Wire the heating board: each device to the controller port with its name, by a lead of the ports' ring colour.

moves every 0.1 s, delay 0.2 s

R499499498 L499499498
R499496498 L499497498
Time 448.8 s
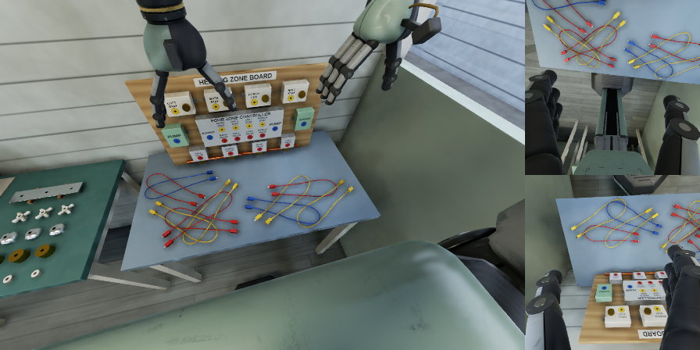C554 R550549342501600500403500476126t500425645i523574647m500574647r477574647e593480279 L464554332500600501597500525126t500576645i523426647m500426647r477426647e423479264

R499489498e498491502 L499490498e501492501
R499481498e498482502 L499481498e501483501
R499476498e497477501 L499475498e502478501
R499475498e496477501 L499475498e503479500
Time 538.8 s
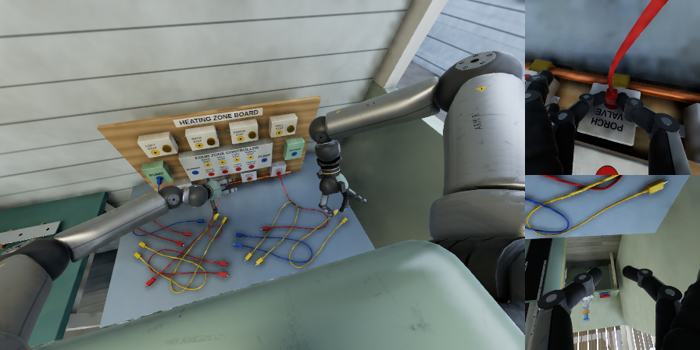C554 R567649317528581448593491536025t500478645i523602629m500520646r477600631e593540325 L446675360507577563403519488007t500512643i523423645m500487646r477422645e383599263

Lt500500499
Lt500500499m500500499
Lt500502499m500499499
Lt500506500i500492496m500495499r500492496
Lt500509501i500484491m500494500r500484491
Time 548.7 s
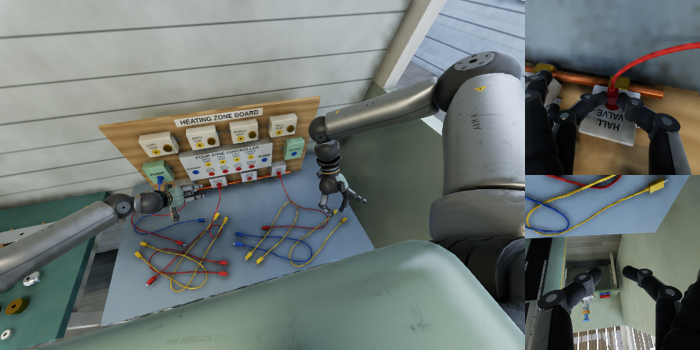C554 R567649317528581448593491536025t500478645i523602629m500520646r477600631e592540326 L410675351508579560403519488006t500512643i523422645m500489646r477423645e367589247

L498499509
L497499511
L498501509
L498500510
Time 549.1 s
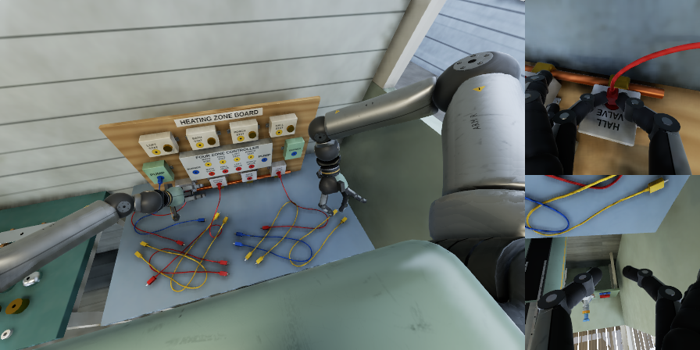C554 R567649318528581448593491536025t500478645i523602629m500520646r477600631e592540327 L410675352508579560403519488006t500512643i523422645m500489646r477423645e367589248

hold
hold
L499499505
L500498501e499497501
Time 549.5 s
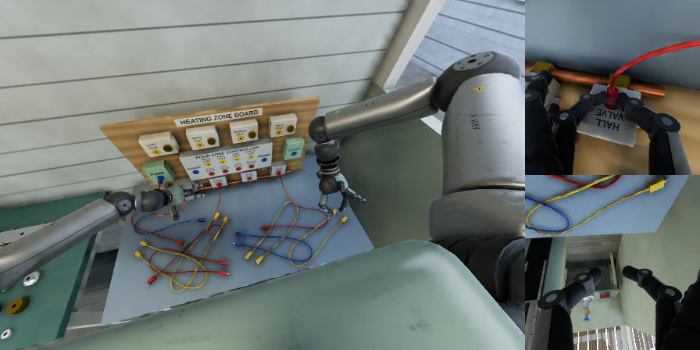C554 R567649318528581448593491536025t500478645i523602629m500520646r477600631e592540327 L410675353508580560403519488006t500512643i523422645m500488646r477423645e367589248

L500498498
L501498496
hold
hold
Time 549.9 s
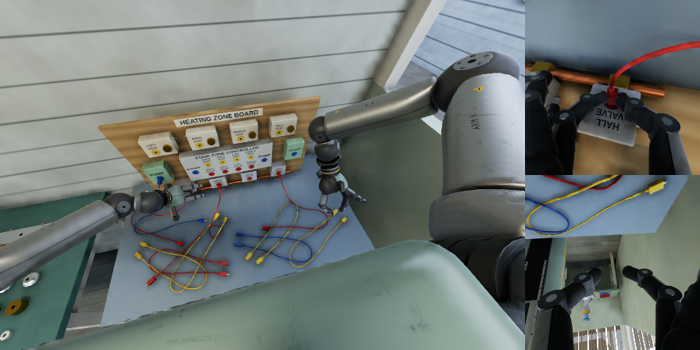C554 R567649317528581448593491536025t500478645i523602629m500520646r477600631e592540326 L410675351508579561403519488006t500512643i523422645m500488646r477423645e367588246

hold
L501498497
Lt500481491m500532482
L501498498t500500499m500501500
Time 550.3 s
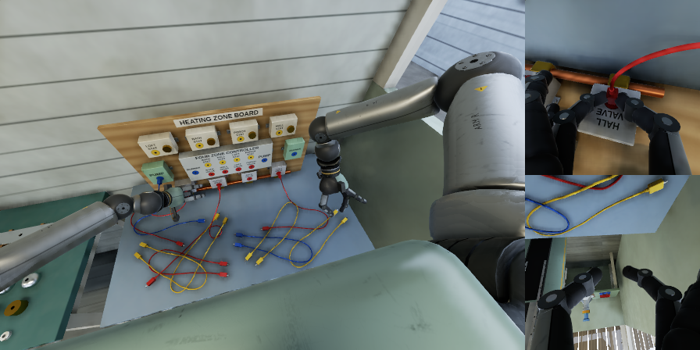C554 R567649317528581448593491536025t500478645i523602629m500520646r477600631e593540325 L410675350508579561403519488006t500512643i523422645m500488647r477423645e367588246

L500498498t500501500m500501500
Lm500500499
Lt500500499m500500499
Lt500501500i500498499m500500499r500498499
Lt500505500i500497499m500496499r500497499
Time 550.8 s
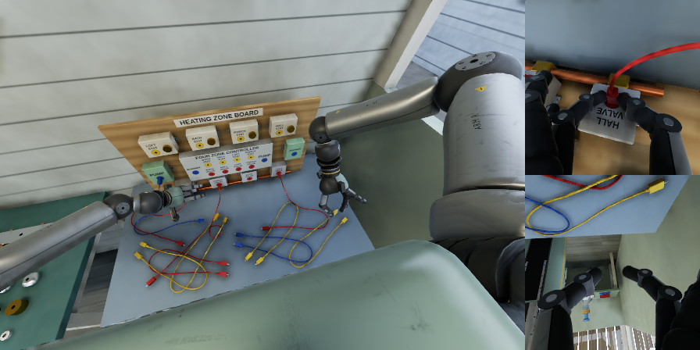C554 R567649317528581448593491536025t500478645i523602629m500520646r477600631e593540325 L410675351508579561403519488011t500514643i523422645m500485648r477423645e366588246

Lt500509501i500488493m500493499r500486493
Li500484491r500483491
Lt500504501i500484490m500497500r500485490
L502498495t500501501i500488491r500490492
L504495487i500493494r500492493
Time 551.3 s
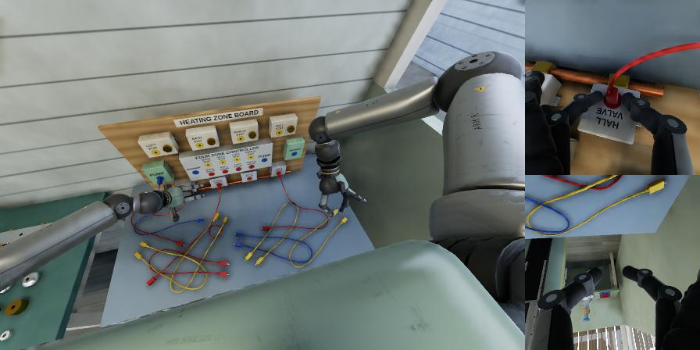C554 R567649317528581448593491536025t500478645i523602629m500520646r477600631e593540325 L410675350508579561403519488023t500521644i523411639m500480646r477411639e366588246

L506491473i500495496
L509485456500501500500r500496497
L510482445500508500500
L509481440500519501500
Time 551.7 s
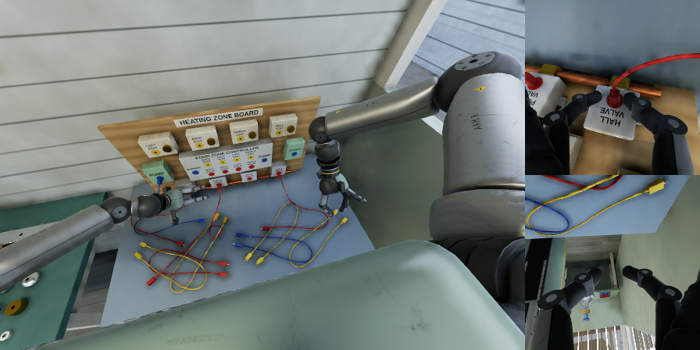C554 R567649317528581448593491536025t500478645i523602629m500520646r477600631e593540325 L411673345508579561403519488025t500522645i523399630m500479646r477400631e364587241

L507483443500529502500
L504487450500536503500
L500491461501541503500
L497495471501544503500
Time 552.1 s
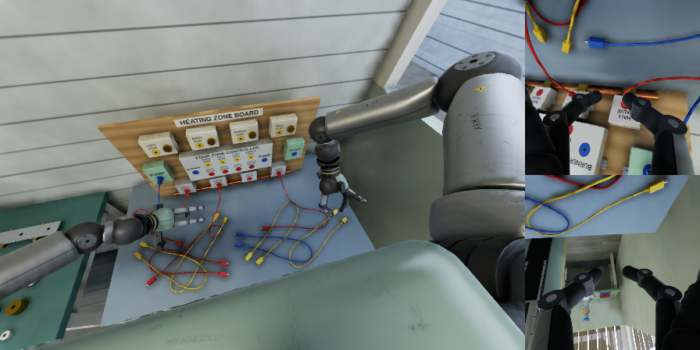C554 R567649317528581448593491536025t500478645i523602629m500520646r477600631e592540326 L416665318525580555403516520025t500522645i523398630m500479646r477397629e356573221

L495499478501545503500
L494501483502546502500e500499519
L493505488503546501500
L491508492503547502500
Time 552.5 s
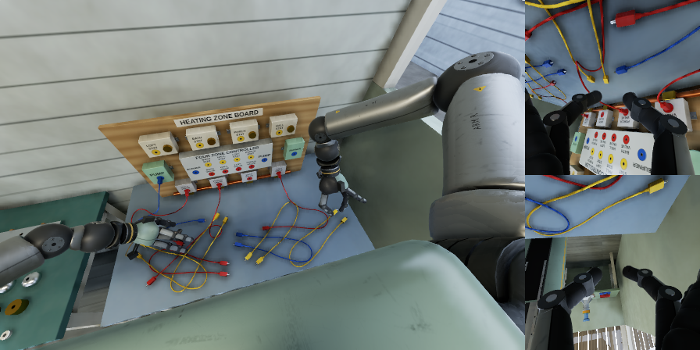C554 R567649317528581448593491536025t500478645i523602629m500520646r477600631e592540326 L415663306547581536428511569025t500522645i523398630m500479646r477397629e356569219

L492514496503546502500
L493518499503545501500
L493525501503542500500
L494533503502535500500
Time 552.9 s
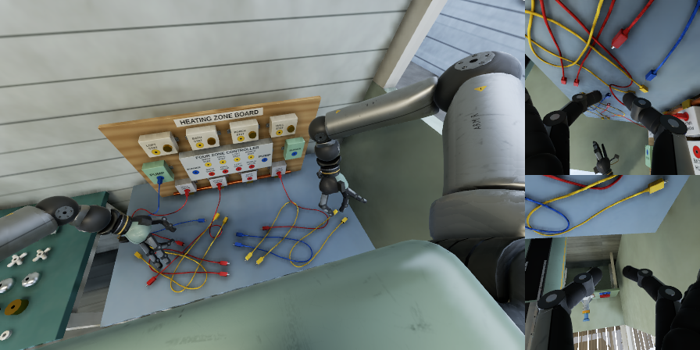C554 R567648317528581448593491536025t500478645i523602629m500520646r477600631e593540326 L412667301558581502487506599025t500522645i523398630m500479646r477397629e358572234

L496534502501524500500
L498528501501512501500
L499517499
L500507498
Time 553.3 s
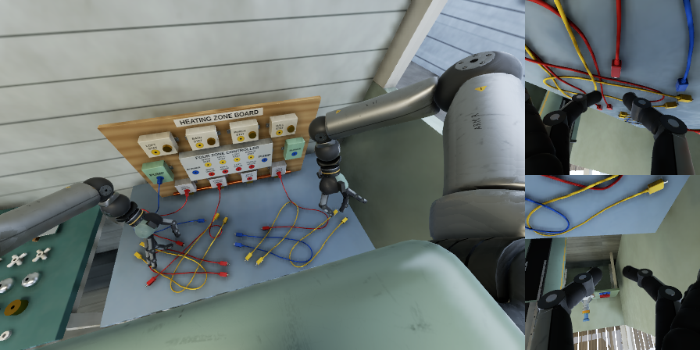C554 R567649317528581448593491536025t500478645i523602629m500520646r477600631e593540325 L409680301553581476538503593025t500522645i523398630m500479646r477398629e367578257

hold
hold
hold
hold
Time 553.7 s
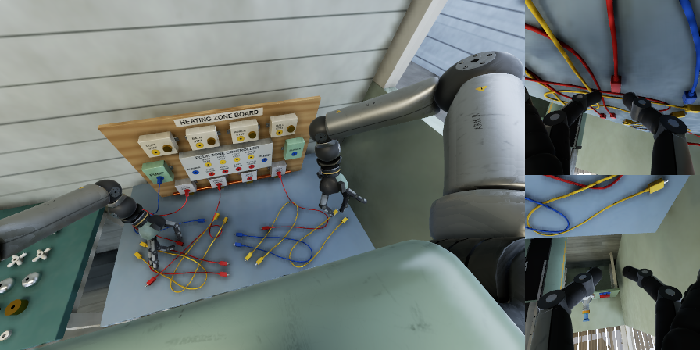C554 R567648317528581448593491536025t500478645i523602629m500520646r477600631e593540325 L409685301552582475540503591025t500522645i523398630m500479646r477398629e370581260

L500502500500501500500
L500505501500502500500
L500506501
L500506500500501500500
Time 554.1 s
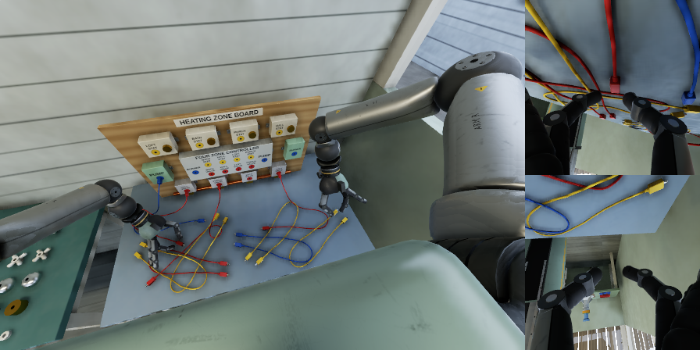C554 R567649317528581448593491536025t500478645i523602629m500520646r477600631e593540325 L409685301552582475541503591025t500522645i523398630m500479646r477398629e370581260

L500506499
L501504499
L501502499
L501502499
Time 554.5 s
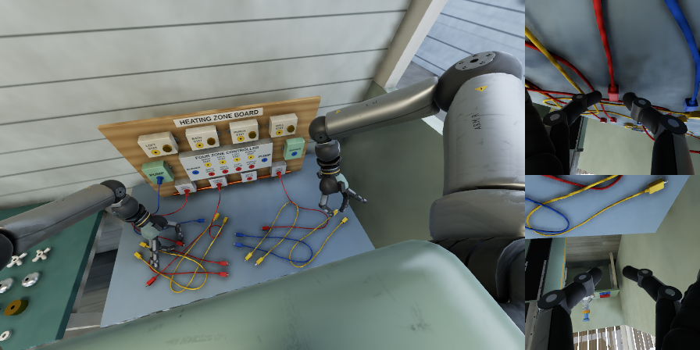C554 R567649317528581448593491536025t500478645i523602629m500520646r477600631e593540325 L409689302551582473542503591025t500522645i523398630m500479646r477398629e372583262

hold
hold
Lt500499500m500501500
Lt500496500m500505500
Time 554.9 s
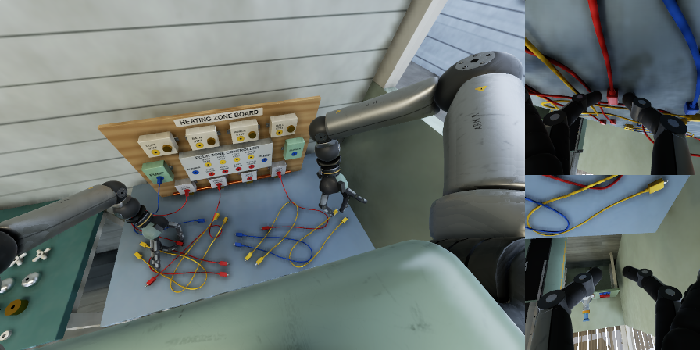C554 R567649317528581448593491536025t500478645i523602629m500520646r477600631e593540325 L409689302551582474542503591025t500522645i523398630m500479646r477398629e372583263

hold
Lt500496500m500505500
Lt500496500m500505500
Lt500496500m500505500
Lt500496500m500505500
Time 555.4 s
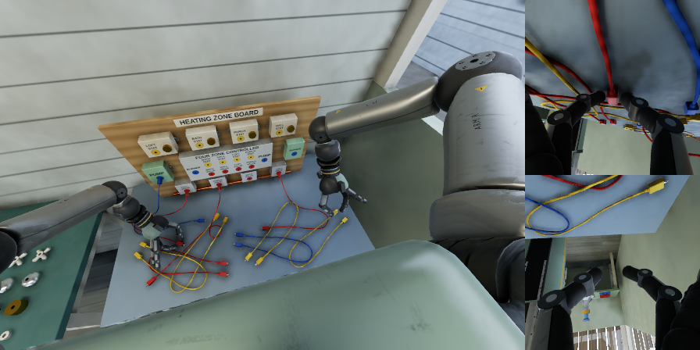C554 R567649317528581448593491536025t500478645i523602629m500520646r477600631e593540325 L409689302551582474542503591016t500518645i523398630m500484647r477398629e372583263

Lt500496500m500505500
Lt500486494i500501501m500521489r500502502
Lt500473485i500504503m500540472r500505504
Lt500468479i500507506m500545463r500506505
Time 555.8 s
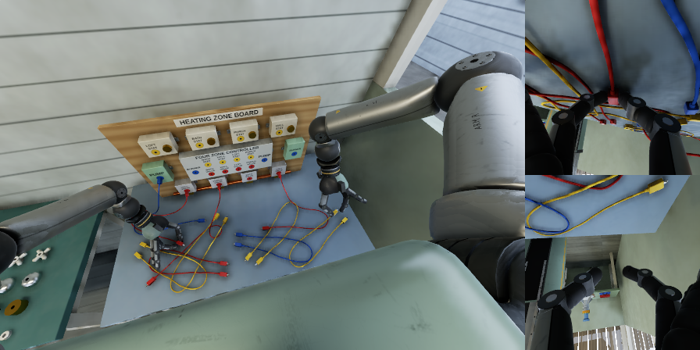C554 R567649317528581448593491536025t500478645i523602629m500520646r477600631e593540325 L409689302551582474542503591009t500515645i523398630m500488647r477398629e372583263

Lt500473484i500506505m500539472r500506505
Lt500479489i500506505m500532480r500506505
Lt500485493i500507505m500526486r500506505
Li500507505r500507505
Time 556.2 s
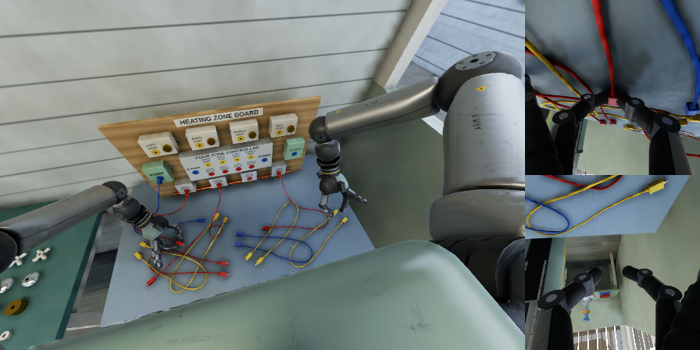C554 R567649317528581448593491536025t500478645i523602629m500520646r477600631e593540325 L409690302551582473542503591007t500514644i523405635m500489646r477404635e372583263

L500497499
L501491500t500481491i500504503m500529483
L503482501500499500500t500478488i500502501m500534478r500502501
L509468503500491500500t500483492m500527485r500503502
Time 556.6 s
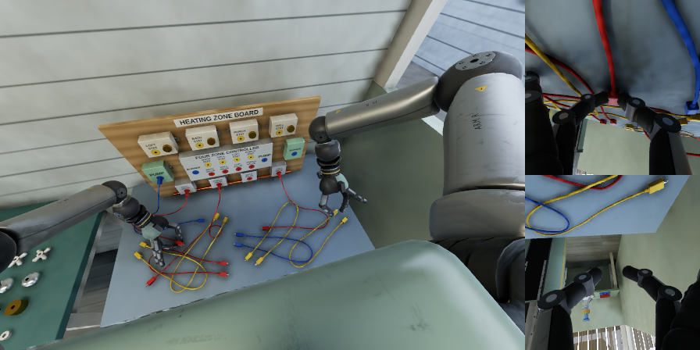C554 R567649317528581448593491536025t500478645i523602629m500520646r477600631e593540325 L409688302551582473542503591007t500514644i523411640m500489646r477411640e372582262

L516458507499481500500m500526486e479482473
L524458510498471500500r500503501
L530464513497465500500t500480490m500531481r500501500
L533470516497461499500t500476487i500495497m500536476
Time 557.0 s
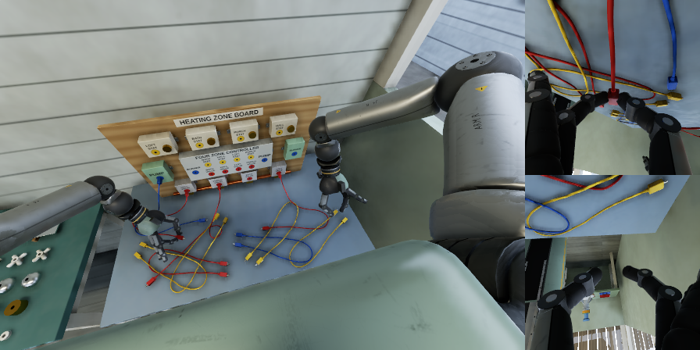C554 R567648317528581448593491536025t500478645i523602629m500520646r477600631e593540325 L415673305556582486518504598007t500514644i523416643m500489646r477414642e364576251

L534475518497461499500t500472484m500540470r500504502
L535479520497460498500t500469481m500544465
L536482521497460498500t500466478m500547460
L536486522498460498500t500465477m500549457r500503501
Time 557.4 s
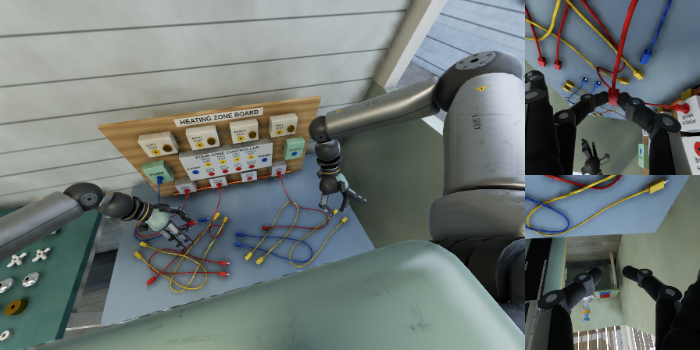C554 R567648317528581448593491536025t500478645i523602629m500520646r477600631e593540326 L430662314556581517460509591007t500514644i523412641m500489646r477417643e360576239

L537487524498460497500t500467479m500547460r500503501
L538489526499459497500e514520522
L535492527499460497500r500503501e521522533
L534493530499461497500r500502501
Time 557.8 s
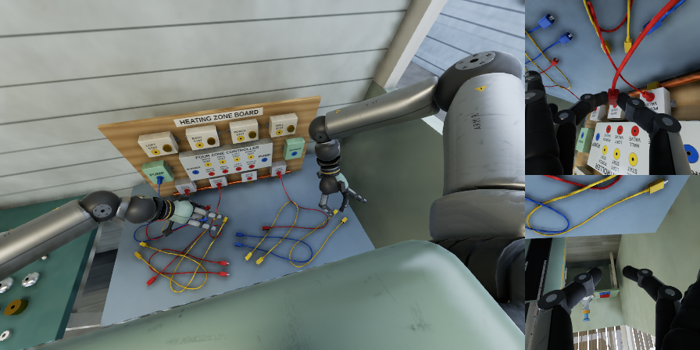C554 R567648317528581448593491536025t500478645i523602629m500520646r477600631e593540326 L445656326540580544416513552006t500514643i523411640m500489646r477421645e363583243

L533495535500462498500t500470482m500544466
L527497540500467498500t500467479m500547460
L520499541500475499500t500466477m500549457
L510500533500486500500
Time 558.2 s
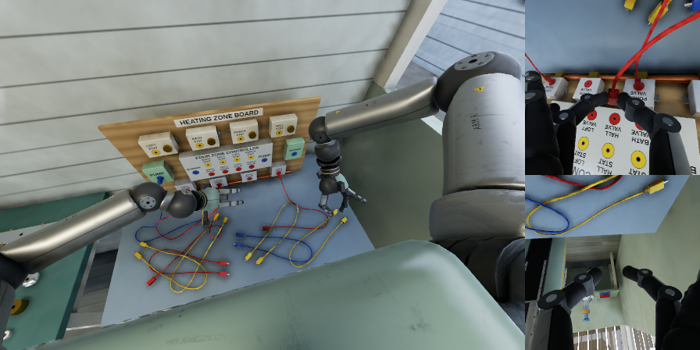C554 R567649317528581448593491536025t500478645i523602629m500520646r477600631e592540326 L457655339518579558402518506006t500514643i523411640m500489646r477423645e374592257

L502501522501495500500
L497500510t500468479m500547460
Lt500473484i500502501m500542468r500503501
L499499498500500500500t500478488i500504502m500536476r500506502
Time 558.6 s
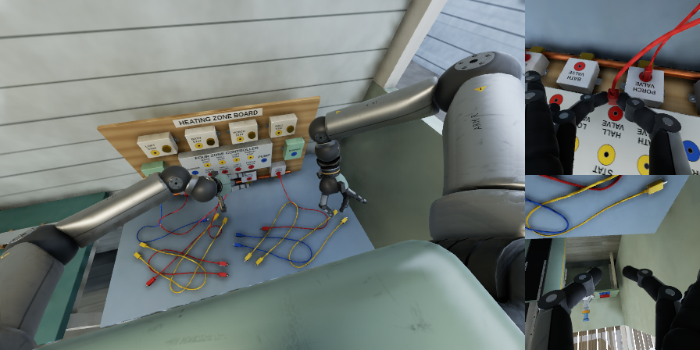C554 R567649317528581448593491536025t500478645i523602629m500520646r477600631e592540325 L460655352508579561402519488006t500513643i523411640m500489646r477423646e386597269

Lt500483492m500529483r500505502
Lt500485494i500503502m500526486r500501500
Li500503502r500497499
L500499499t500484493i500502501
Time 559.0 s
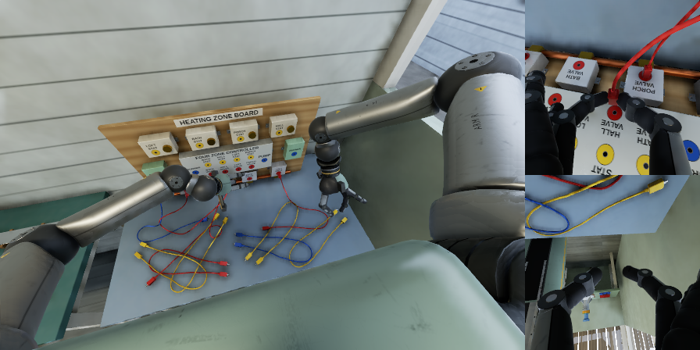C554 R567649317528581448593491536025t500478645i523602629m500520646r477600631e592540325 L460655352508579561402519488007t500514644i523415642m500489646r477428647e387597270

Li500498499r500496499
L499498501
L497496505
L496495509t500483492i500497498
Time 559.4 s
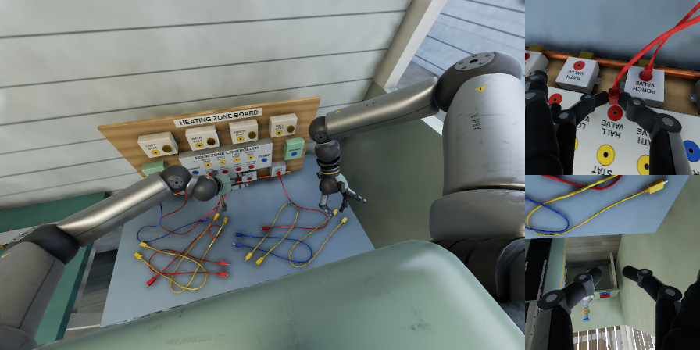C554 R567649317528581448593491536025t500478645i523602629m500520646r477600631e592540325 L460655352508579561402519488008t500515644i523415643m500489646r477424646e387597270

L496495511500499499500
L496496510
L496497508
L498498506
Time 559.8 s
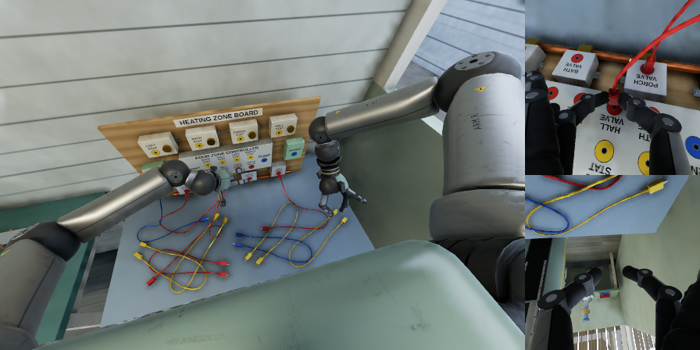C554 R567649317528581448593491536025t500478645i523602629m500520646r477600631e592540325 L459653357508579561403519487008t500515644i523413642m500489646r477423646e387596271

L498499505
L498499504
L499498504
L498499505500500500500t500481491m500528483r500500499
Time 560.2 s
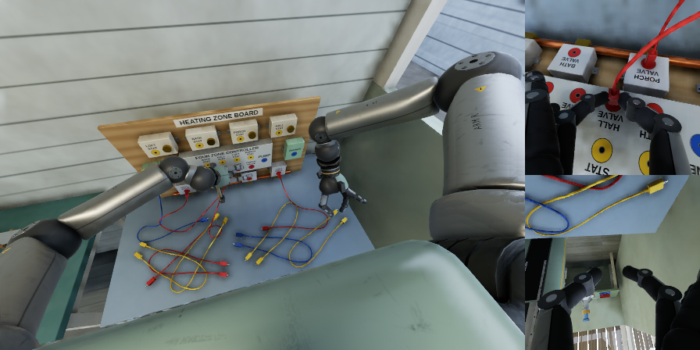C554 R567649317528581448593491536025t500478645i523602629m500520646r477600631e592540325 L458653360508579561403519488008t500515644i523414642m500489646r477423646e388595273

L498500507t500477489m500533479
L498500508t500474486m500538474
L497500509t500471483m500542469
L497499511t500468480m500545463
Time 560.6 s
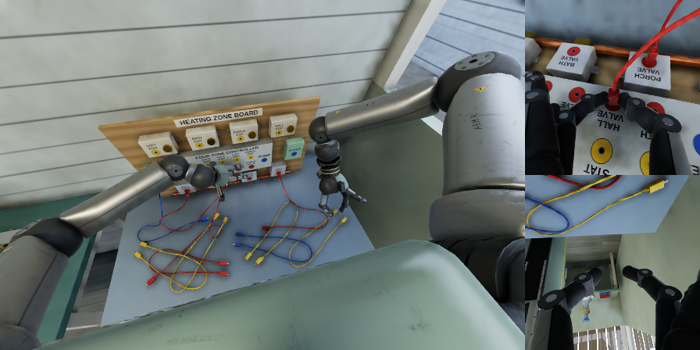C554 R567649317528581448593491536025t500478645i523602629m500520646r477600631e592540326 L458653361508579560403519488007t500514644i523414642m500490645r477423645e388595274

L496500513t500465477m500549457
L496500513
hold
Lt500467478
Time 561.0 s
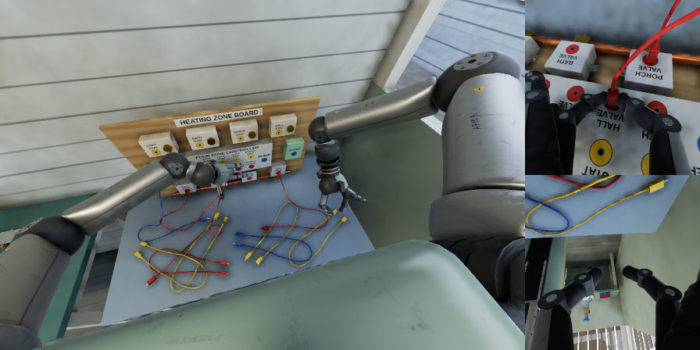C554 R567649318528581448593491536025t500478645i523602629m500520646r477600631e592540327 L457653364508580560403519488006t500513642i523414642m500489645r477423645e389595275

hold
hold
L498499505e499496503
L499498501
L499498498
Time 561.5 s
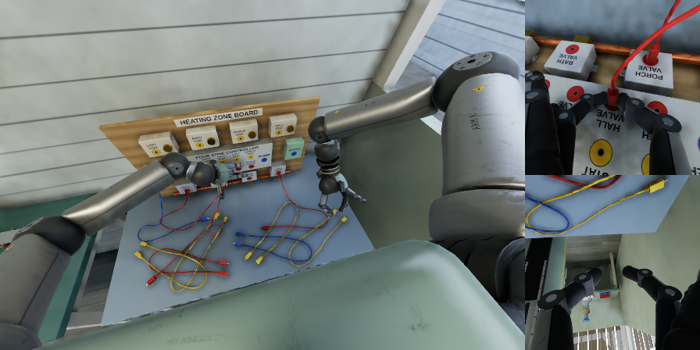C554 R567649318528581448593491536025t500478645i523602629m500520646r477600631e592540327 L457653364508580560403519488006t500513642i523414642m500489645r477423645e389595276

L500498496
L500498496
L500498496t500468480m500547460r500500501
Lm500548460
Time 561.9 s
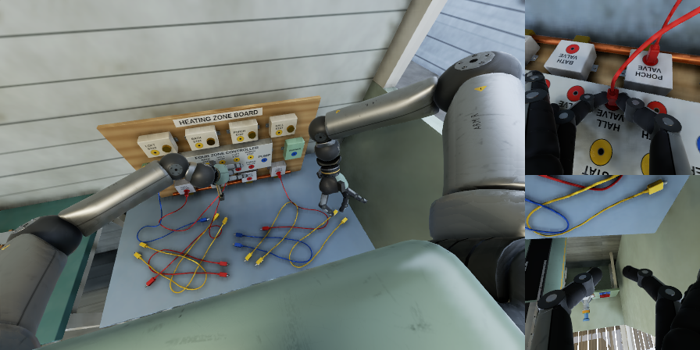C554 R567649317528581448593491536025t500478645i523602629m500520646r477600631e592540325 L457653361508579561403519487006t500513642i523414642m500489645r477423645e388594273

Lt500466478m500549457
Lt500473485i500498499m500541471
L500498497t500490496i500499500m500516493
Lt500501500m500501500r500500499
Lm500500499
L499499498t500500499m500500499
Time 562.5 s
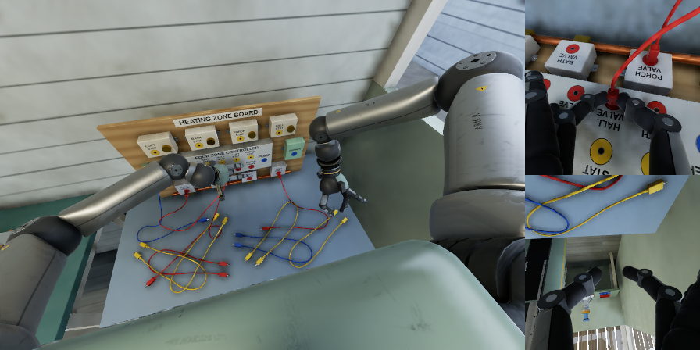C554 R567649316528581448593491536025t500478645i523602629m500520646r477600631e593539325 L458653361508579561403519487007t500514643i523413641m500489646r477423646e388594273

Lt500500499m500500499r500499500
Lt500503500i500498499m500498500r500498499
Lt500505500m500497499
Lm500497499
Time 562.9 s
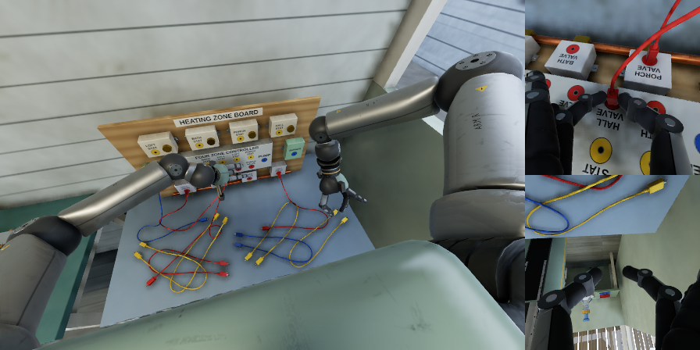C554 R567649317528581448593491536025t500478645i523602629m500520646r477600631e592540325 L457653362508579561403519488012t500515643i523414642m500485646r477422645e388594274

Lt500502500i500496497m500497500r500494497
L499499498t500502501i500492495m500497501r500486493
Li500489492m500497501r500486492
Lt500502502i500489492r500485490
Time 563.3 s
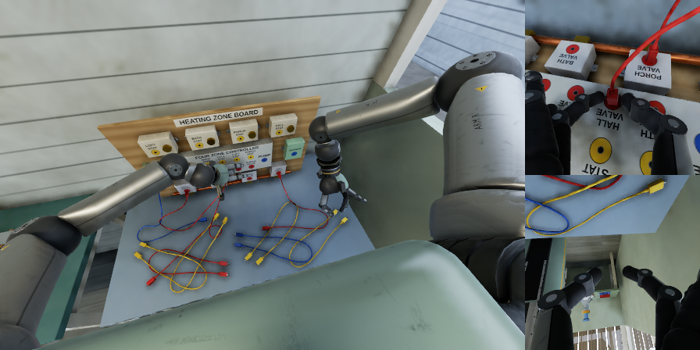C554 R567649317528581448593491536025t500478645i523602629m500520646r477600631e592540325 L457653361508579561403519488020t500520643i523410639m500482646r477415642e388594274

Li500492494r500489492
Li500496496r500492494
L501497495i500497497r500496496
L502492488r500498498
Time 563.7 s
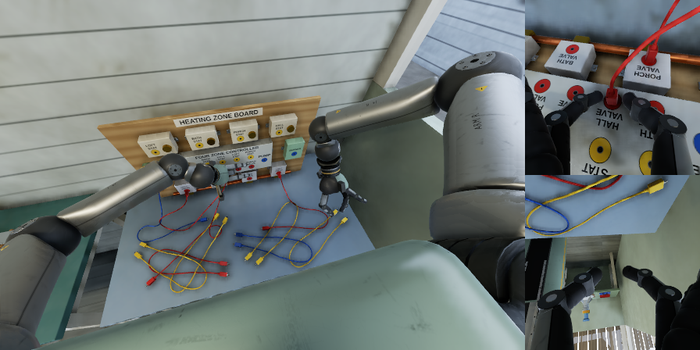C554 R567649317528581448593491536025t500478645i523602629m500520646r477600631e592540325 L457653361508579561403519487024t500522645i523400631m500480646r477400631e388594274

L503488475500504500500
L504484460500510501500i500499499
L503485449500518502500
L501490444500528502500
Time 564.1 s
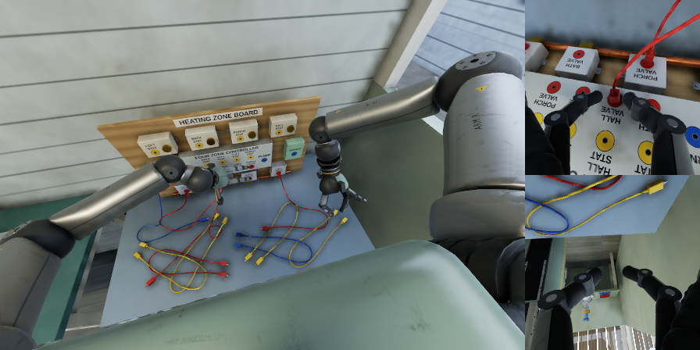C554 R567649317528581448593491536025t500478645i523602629m500520646r477600631e592540325 L458649354510579560402519492024t500522645i523398630m500480646r477398629e386594272

L499498444500534502500
L498504447500537503500
L498509451501539503500
L498512453501540502500
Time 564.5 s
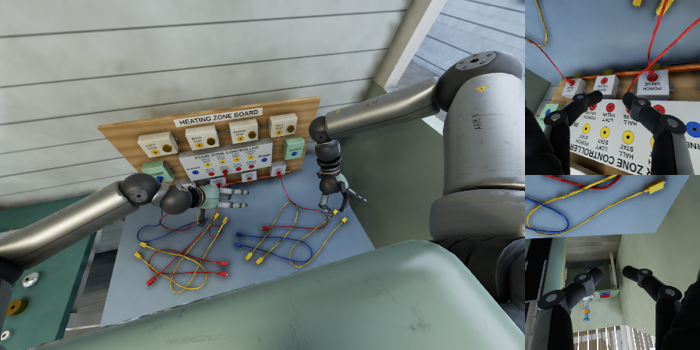C554 R567648317528581448593491536025t500478645i523602629m500520646r477600631e593540326 L460647328534580549409514539024t500522645i523398629m500480646r477398629e370588254

L498515455502540502500
L497518456502540502500e492492486
L497522458502540502500e496494495
L497524460503539501500e500498502
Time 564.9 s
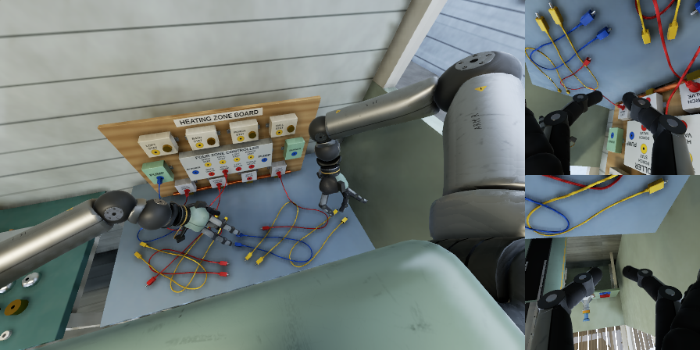C554 R567649317528581448593491536025t500478645i523602629m500520646r477600631e593540326 L459654308553581525446510584024t500522645i523398629m500480646r477398629e364585243

L497529461503539501500
L497534463503539501500
L498539467503534500500
L498543473502526500500
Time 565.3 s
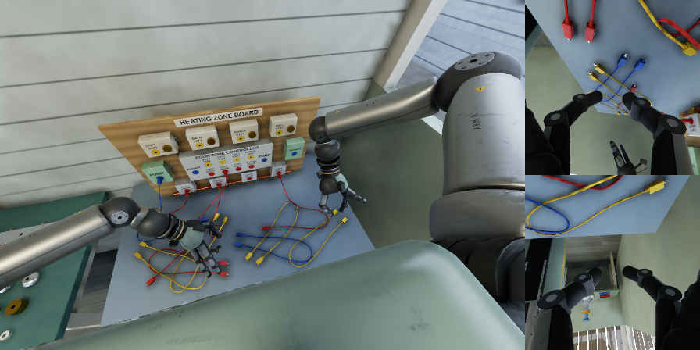C554 R567649317528581448593491536025t500478645i523602629m500520646r477600631e592540326 L458664293558582499494506600024t500522645i523398629m500480646r477398629e364584244

L498540481502516500500
L499529490501507500500
L500517496
hold
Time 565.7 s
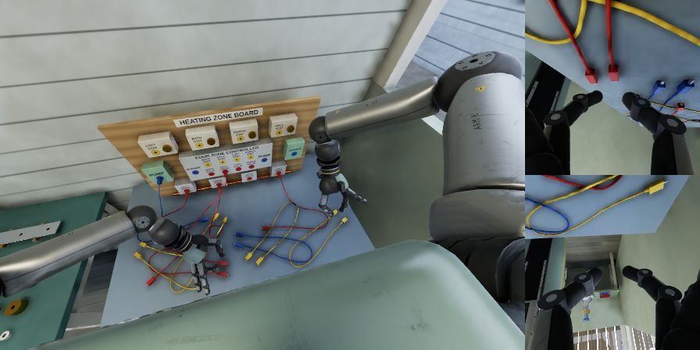C554 R567649317528581448593491536025t500478645i523602629m500520646r477600631e592540325 L457683282555582482528503596024t500522645i523398629m500480646r477398629e370592248

L500501499
hold
hold
L500500500500499500500
L500502501500497500500
